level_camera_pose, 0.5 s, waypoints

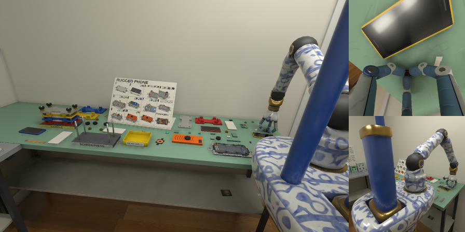R 619 501 972, 1 100 0, -35 0 94, 11, tips 0 -13 133, 12 7 133, -12 7 133. Base. Camera 504, 2 40 92, 100 -5 0
R655625493501600500465500594011t500500500i500500500m500500500 B500500500

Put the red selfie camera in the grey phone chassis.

R655625493501600500465500594000t500502498i496498498m503498498
